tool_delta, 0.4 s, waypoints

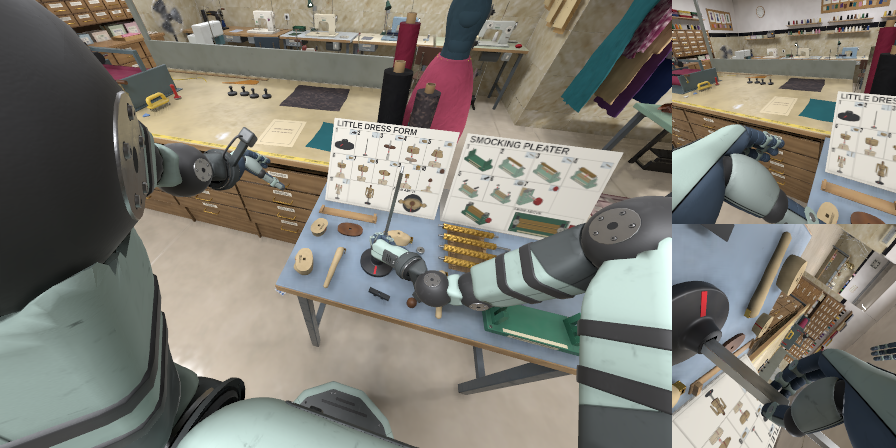R 133 488 377, 19 31 93, -98 1 20, 8, tips 13 28 104, 21 49 105, 6 49 105, -8 36 47. L -139 293 404, 62 70 36, 49 1 -87, 81, tips 13 10 103, 18 -89 104, 3 -89 105, -11 -90 102. Base. Head 15 49. Camera 615, 0 75 66, 100 0 0

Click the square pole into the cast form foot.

R500500500500500500492t500525489i498491497m499486493r500499501 L500500501500500500500 B500500500
